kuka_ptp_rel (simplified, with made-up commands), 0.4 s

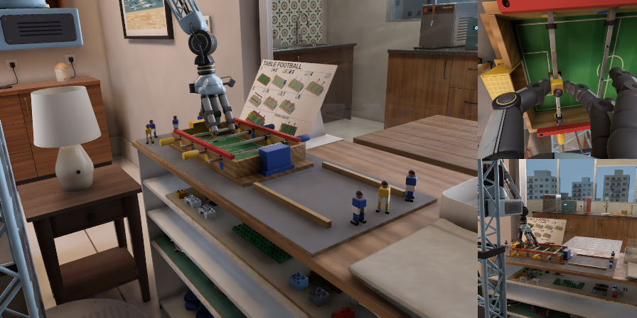R joints -43 62 -30 115 67 22 55, 605 137 83, -1 -10 -99, -6 -99 11, 15, tips 0 -21 175, 30 95 176, 0 17 177, -30 102 174. Torso joints 732. Base. Camera 53 -1098 420, 44 84 -32, 88 -48 -6

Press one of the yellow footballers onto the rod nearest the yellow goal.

PTP_REL {A1 -0.16, A2 -0.25, A3 -0.16, A4 0.17, A5 -0.17, A6 0.10, A7 0.15}
GRIP(17.0)
SET_thumb({thumb_x 0.0, thumb_y -14.1, thumb_z 4.9})
SET_middle({middle_x 0.0, middle_y 21.6, middle_z 8.9})
SET_ring({ring_x 0.0, ring_y -3.5, ring_z 3.2})
